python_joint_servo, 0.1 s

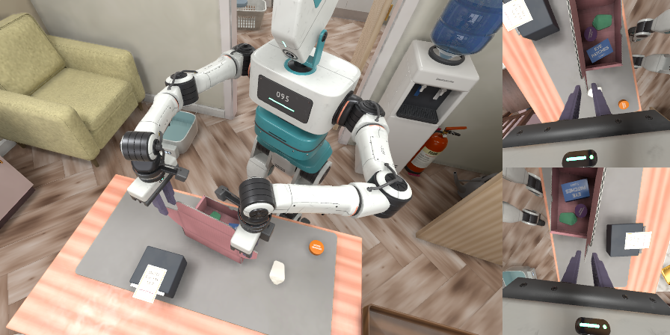R joints 97 1 -75 38 -97 104 -66, 602 -67 199, 0 0 -100, 97 23 0, 26. L joints 100 31 -85 75 -84 102 -33, 543 194 199, 0 0 -100, -98 -22 0, 26. Torso joints 367. Base. Camera 749 324 875, -49 -35 -80, -62 78 4
right.servo_j([1.694, 0.017, -1.315, 0.662, -1.697, 1.822, -1.155])
right.gripper.move(0.026)
left.servo_j([1.751, 0.549, -1.485, 1.310, -1.469, 1.783, -0.571])
left.gripper.move(0.026)
torso.move(0.367)
base.move(0.000, 0.000, 0.000)

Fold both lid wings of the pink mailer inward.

right.servo_j([1.663, 0.026, -1.322, 0.702, -1.701, 1.798, -1.127])
right.gripper.move(0.016)
left.servo_j([1.721, 0.548, -1.494, 1.329, -1.485, 1.750, -0.555])
left.gripper.move(0.016)
